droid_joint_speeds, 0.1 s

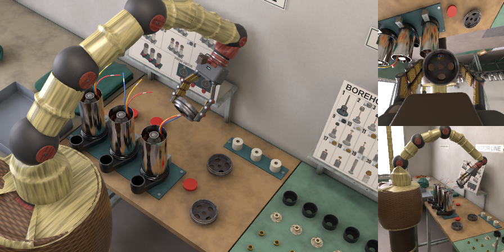R joints 13 41 19 70 -2 95 -2, 533 -131 332, -70 12 -71, -18 -98 1, 96. Torso joints 390. Base. Camera -481 -851 1594, 56 39 -73, 60 -80 4

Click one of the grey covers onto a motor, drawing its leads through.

[0.09, -0.05, 0.04, 0.07, 0.24, -0.05, 0.27, 0.36, 0.000, 0.000, 0.000, 0.00]
